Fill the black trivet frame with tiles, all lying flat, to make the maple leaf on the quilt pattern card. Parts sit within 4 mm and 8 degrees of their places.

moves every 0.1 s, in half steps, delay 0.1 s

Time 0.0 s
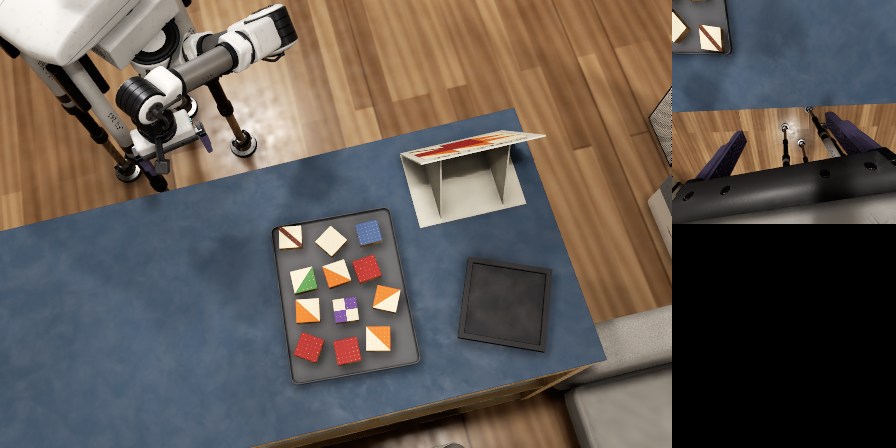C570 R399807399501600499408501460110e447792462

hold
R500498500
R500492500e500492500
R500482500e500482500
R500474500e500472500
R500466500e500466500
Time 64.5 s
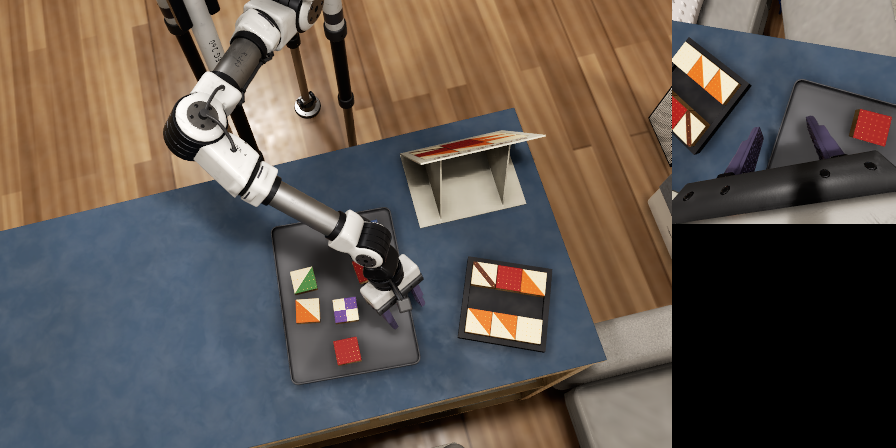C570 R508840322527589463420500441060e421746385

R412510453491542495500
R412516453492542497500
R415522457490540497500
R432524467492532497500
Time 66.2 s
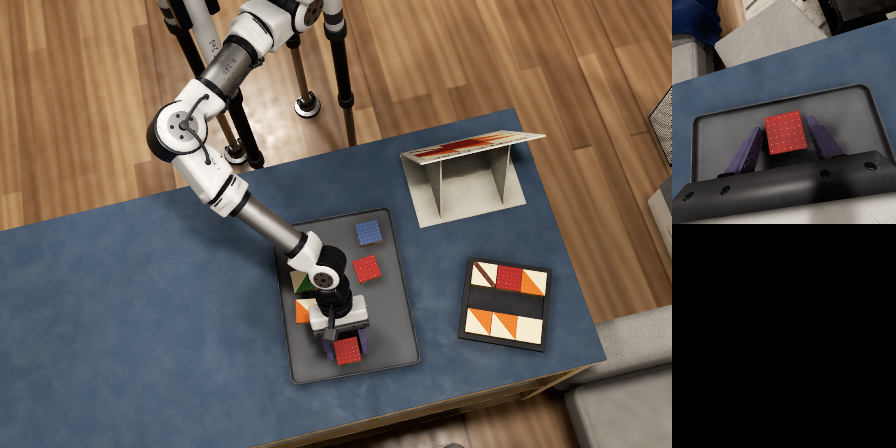C570 R482852307512583445402500479060e414757387

R500500500500500500477
R500500500
hold
hold
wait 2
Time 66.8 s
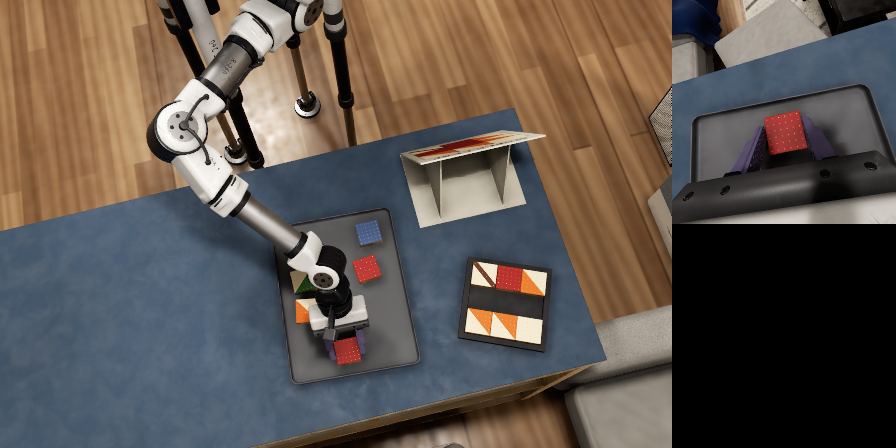C570 R482852307512583445402500479049e413757387

hold
hold
R500472500
R504448502
R532440513500504500500
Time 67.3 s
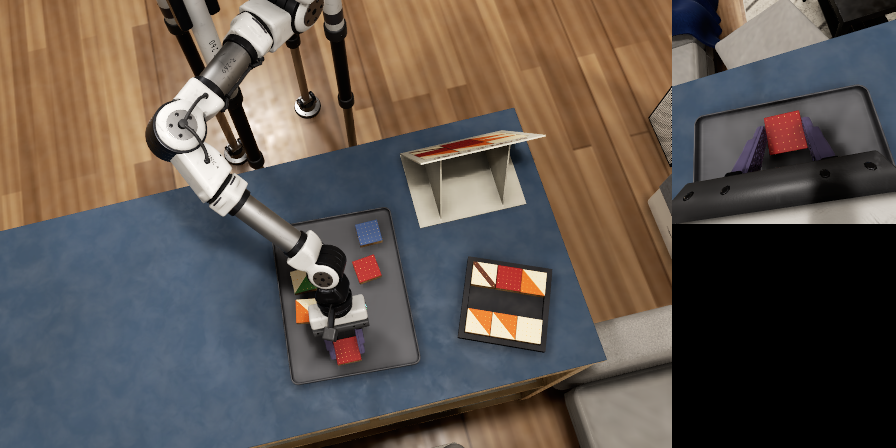C570 R482847307512583445402500479048e413754388

R565456525500510500500e538472484
R594470534500514500500e559482471
R602478535500516500500
R607486541502516500500
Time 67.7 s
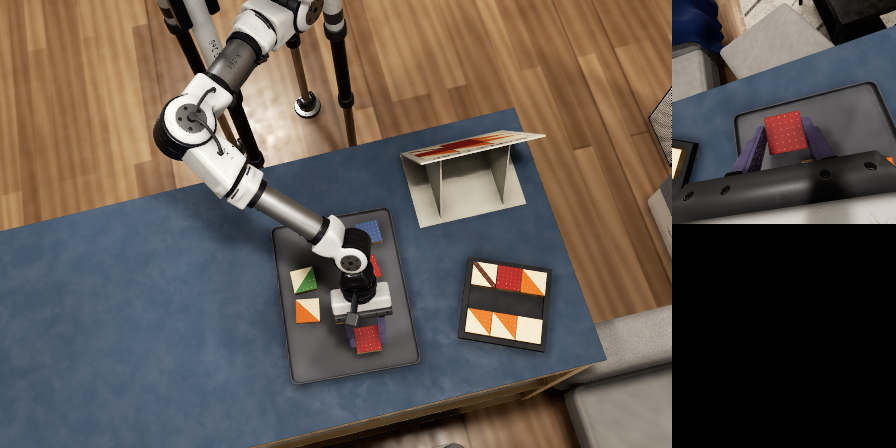C570 R498840313507583444401500487048e422750384

R607490541502518500500
R607496541500518500500
R607498541500516502500
R607504541500516502500e606514475
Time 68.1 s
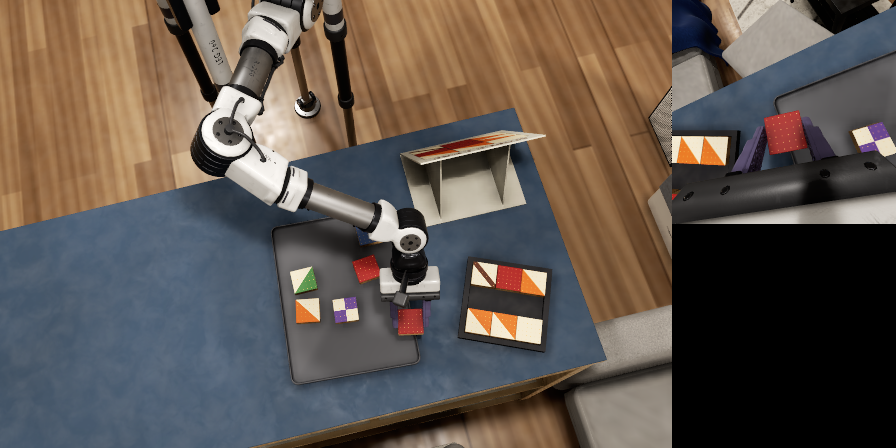C570 R516838320501583444400500498048e435752379

R609508541500516500500e609516480
R609514541500516500500
R603516539500516500500
R588522535500514500500
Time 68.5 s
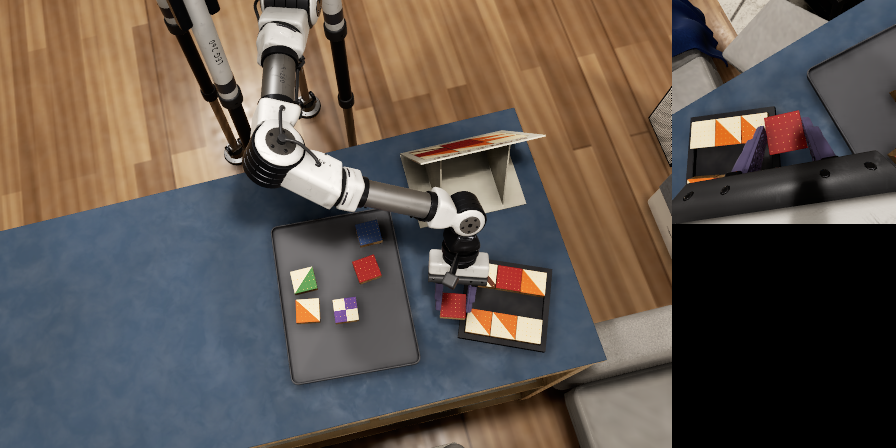C570 R541840329494583445401500511048e462757374

R571524527500512500500
R546520517
R525512509500504500500
R508506503
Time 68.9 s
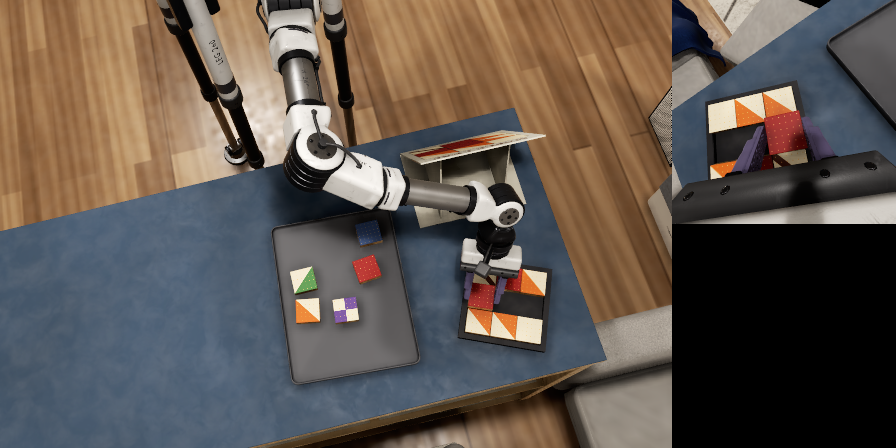C570 R551844332490583445401500517048e473762375

hold
hold
hold
R500502500498500498500
R500506500
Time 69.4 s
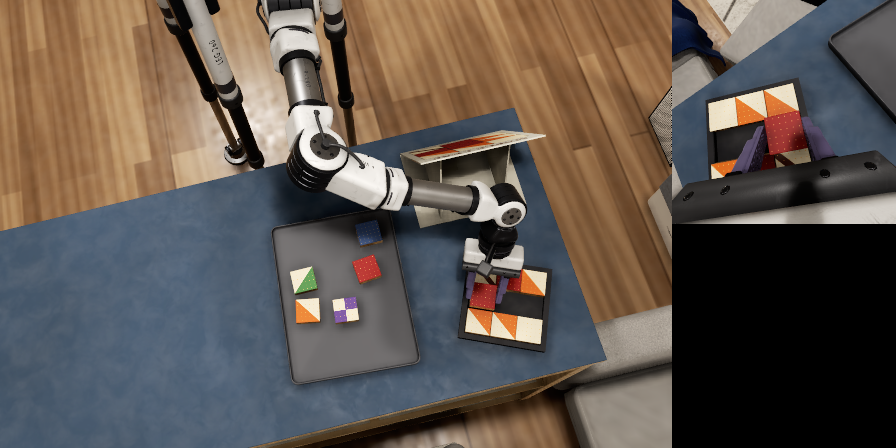C570 R552845333491583445401500517048e474762375

R500510500
R500512500
R500516500
R500520500
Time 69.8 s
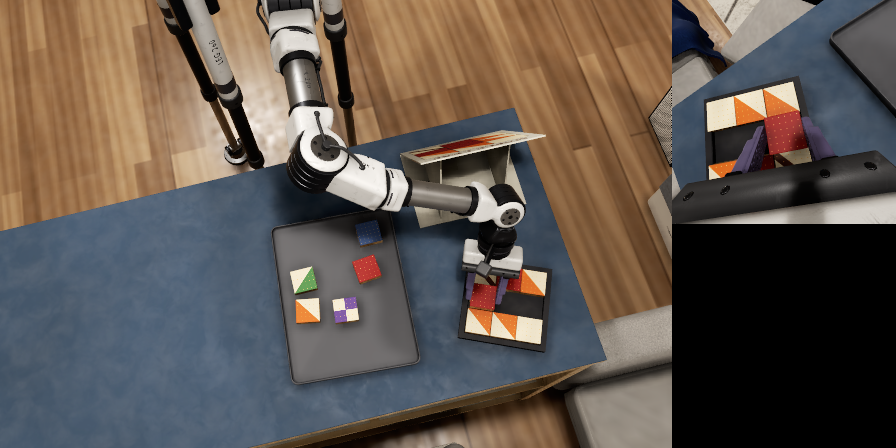C570 R552847333491583444401501517048e474763374

R498520500
R496514500500500500514
R496506500500500500512
hold
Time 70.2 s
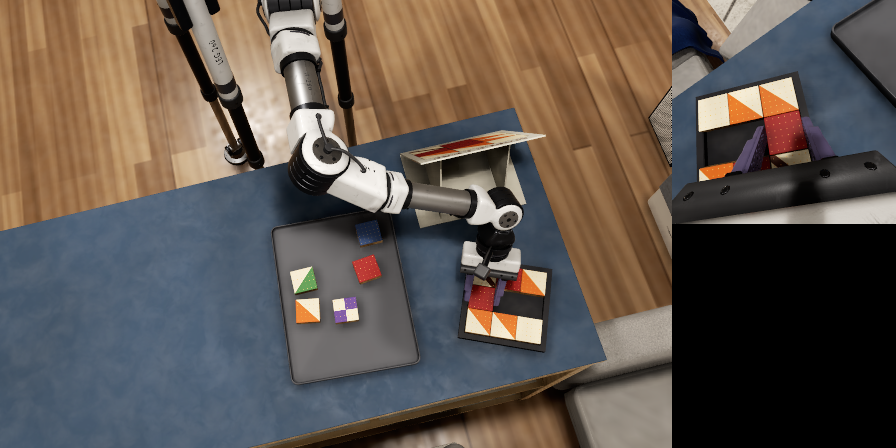C570 R551850333491583444401501517055e474765374

hold
hold
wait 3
R500482500
R496466498
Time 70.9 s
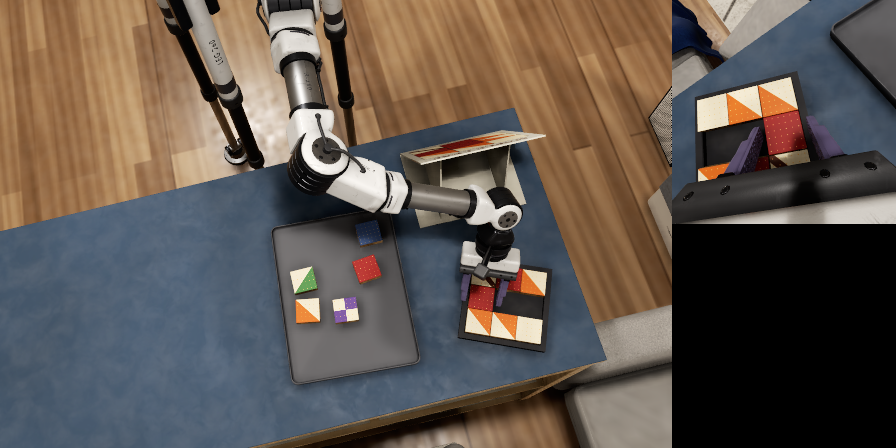C570 R551850333491583444401501517060e474765374

R468458497502498500500
R433464495506496499500
R407470494510494497500
R397478493512492497500
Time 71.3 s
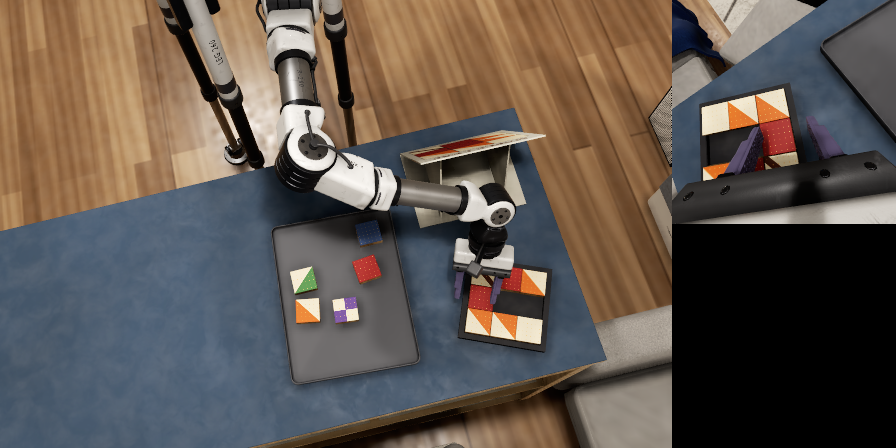C570 R545843332492584446401501516060e466760374

R393486493512492499500e391468512
R391490494510492499500e395468519
R391492494510492499500
R389496494512492499500
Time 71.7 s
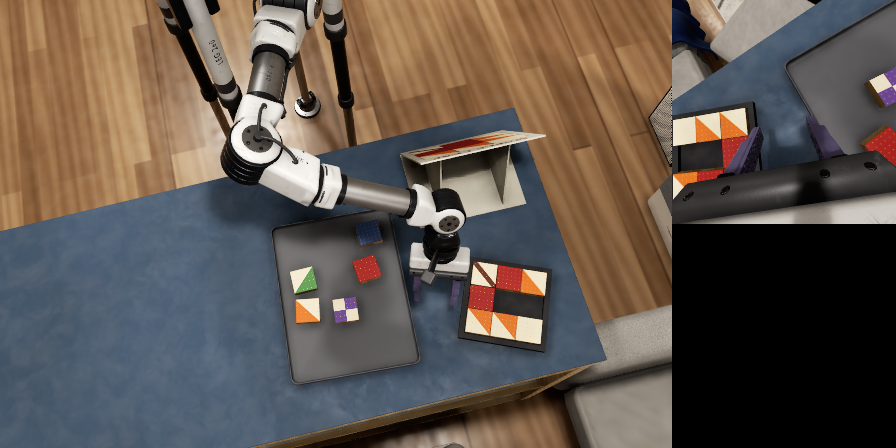C570 R524840331496587452401501510060e444753376

R390498492512492501500
R391500494512494501500
R393502493510494501500
R391506494510492499500
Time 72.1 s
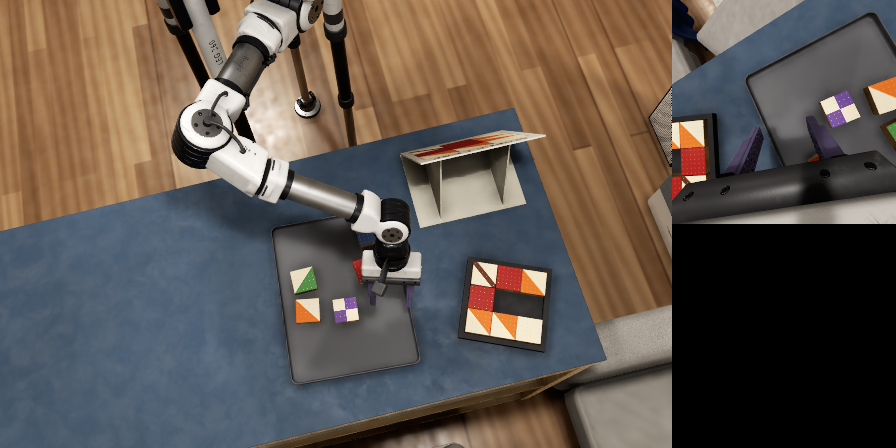C570 R501839330498591459400500505060e424750383

R391510494512492499500
R391512494512492499500
R393516493512492501500
R397522493510492501500
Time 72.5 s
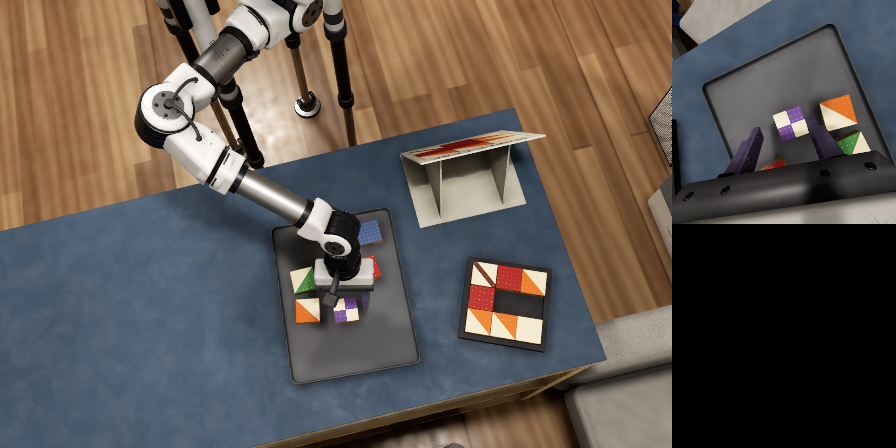C570 R477841329501594467400501499060e405750395

R415524495508494501500
R439524496506496501500
R470514499
R488506499
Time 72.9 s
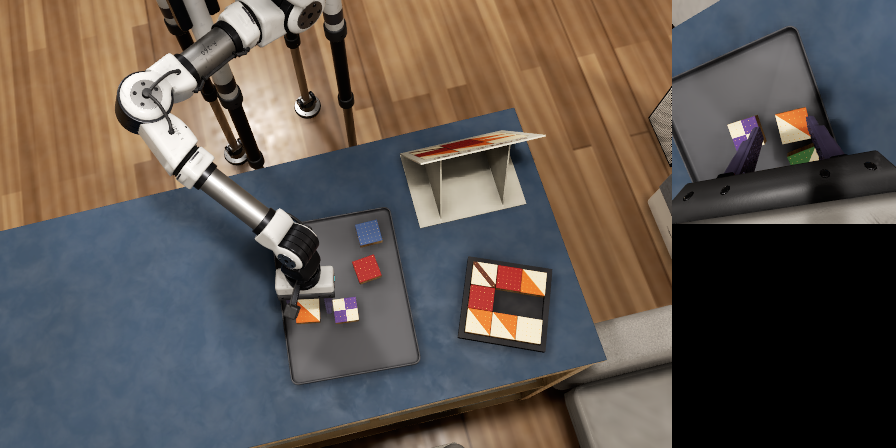C570 R462845328502596472400500495060e400751399

R498500500500500500500
hold
hold
R500518502500498500500
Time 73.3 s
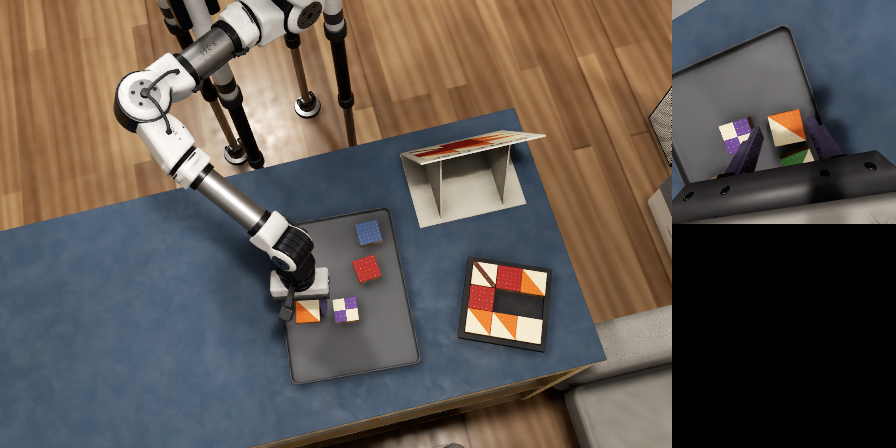C570 R461846328502596472400500495060e399752400

R496534504
R496534504500498500500
R498520502
hold
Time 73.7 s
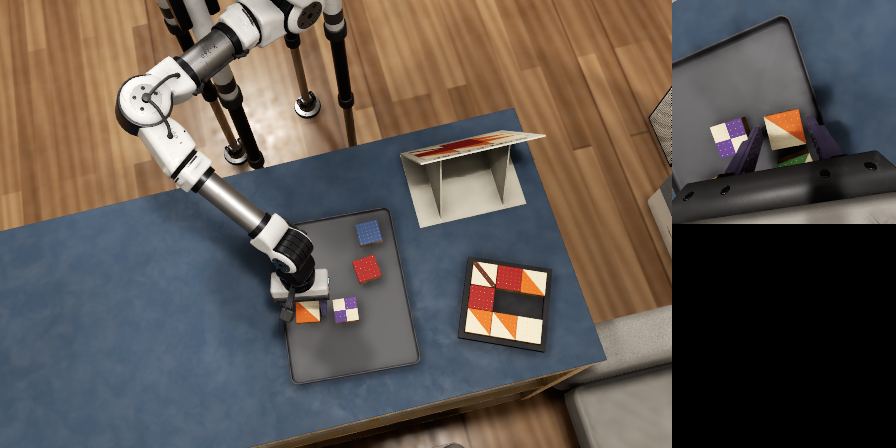C570 R460851329502596472400500494060e399755399

hold
hold
R500500500500500500477
hold
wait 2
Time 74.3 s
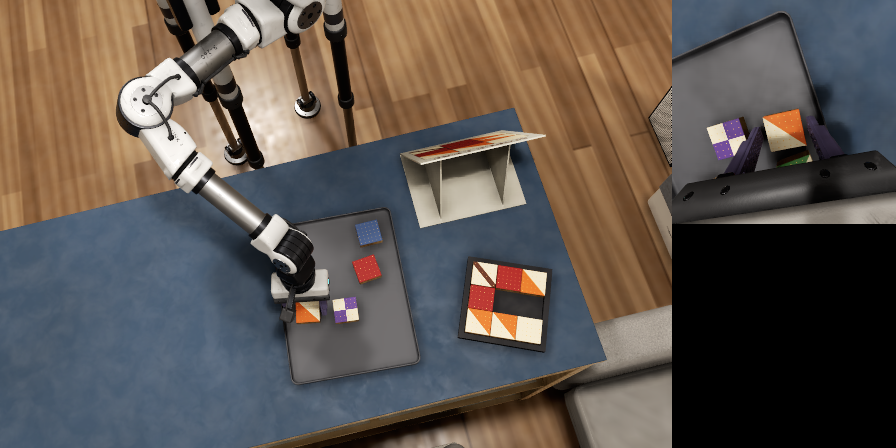C570 R460852329502596472400500494060e399755399

hold
hold
hold
hold
R500472500
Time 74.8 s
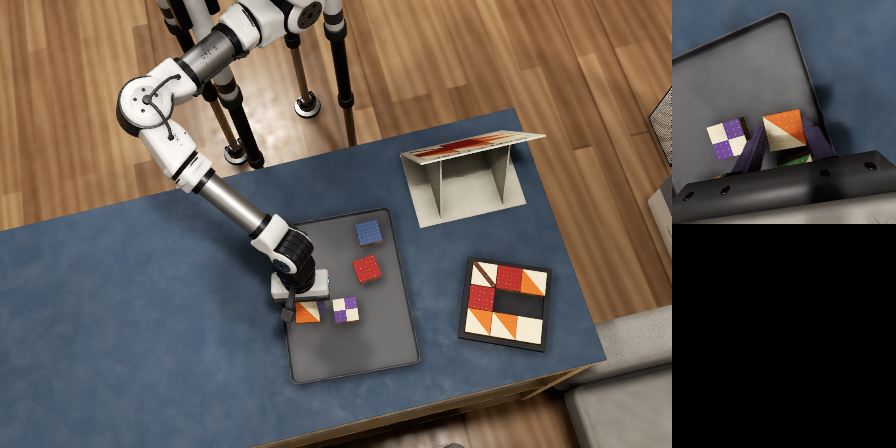C570 R460852329502596472400500494048e399755399

R506448501e501462508
R538442500500502500500
R574460500502504500500
R605474501502506500500
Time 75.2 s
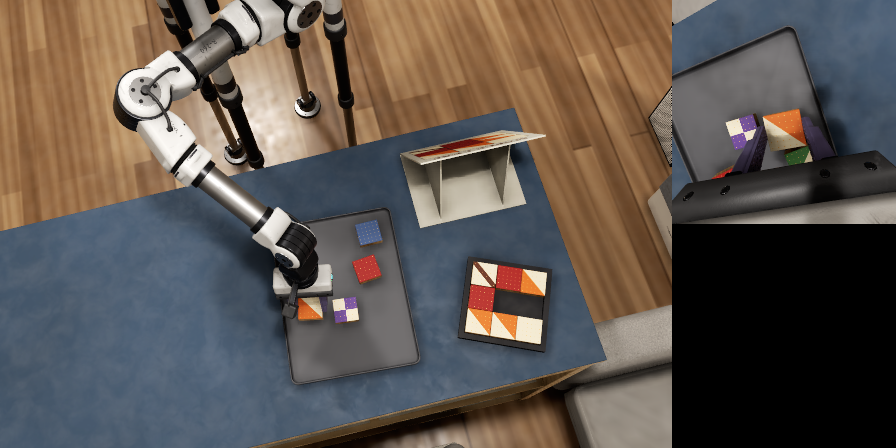C570 R465843329502596472400500494048e400750399

R615482500500506500500
R621484501500506500500
R621488501500506500500
R621492501500506500500
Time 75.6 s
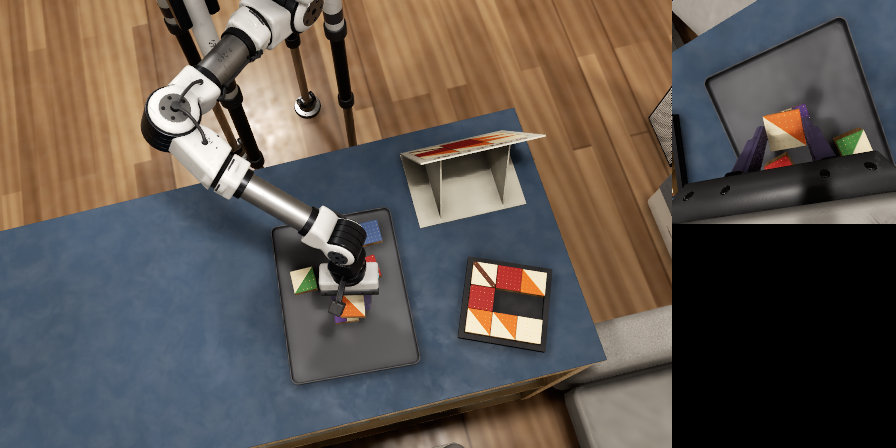C570 R488839329501596473400500499048e413749389

R621496501500506500500
R621496501500506500500
R621498501500506500500
R621500501498508500500
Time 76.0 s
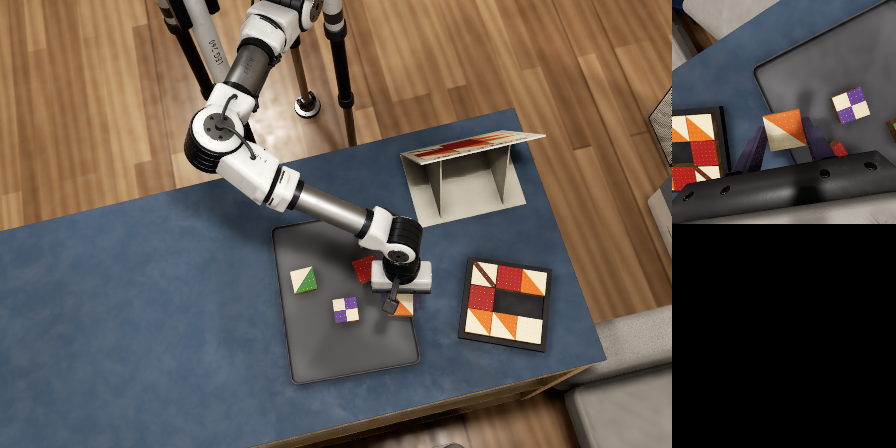C570 R512838329499596473400500503048e432751380

R621502501498508500500
R619504501500506500500
R619504501500506500500
R621506501500506498500
